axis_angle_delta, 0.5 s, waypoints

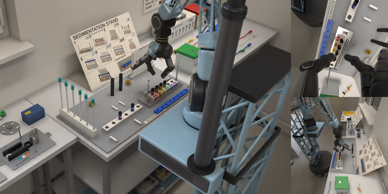R 487 -276 937, 1 0 -100, 96 29 1, 29, tips 0 -27 175, 30 120 161, 0 25 178, -30 120 161. Camera -419 969 1952, 49 -63 -60, -76 -65 6

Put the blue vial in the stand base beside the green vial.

position: 0.1 12.7 1.7; rotation: 0.07 0.14 -0.99 4.9; gripper: 2.9; thumb: 0.0 -0.1 0.0; index: 0.0 0.4 -0.4; middle: 0.0 0.0 0.0; ring: 0.0 0.4 -0.4
